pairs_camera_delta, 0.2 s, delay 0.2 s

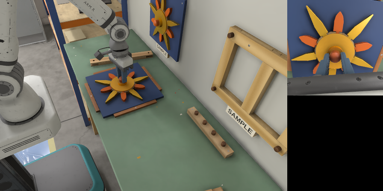R -92 -77 904, -1 71 70, -61 -56 56, 26. Camera 639, 0 -71 -70

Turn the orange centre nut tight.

position x=+0 y=+0 z=+0 rotation rx=-0.5 ry=+0.0 rz=+0.0 grip=+15
